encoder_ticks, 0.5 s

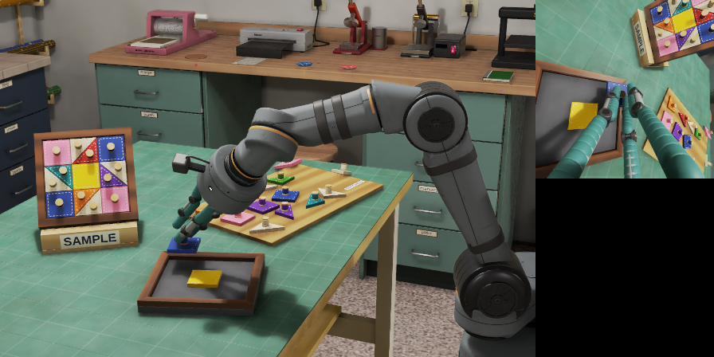R joints -69 52 14 92 -50 47 134, 639 184 83, 67 -21 -71, 68 -22 70, 16. Torso joints 537. Camera 7 1317 641, 36 -87 -34, -93 -38 -2
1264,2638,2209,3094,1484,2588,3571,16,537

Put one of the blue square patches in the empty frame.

1256,2637,2220,3094,1475,2580,3591,0,537
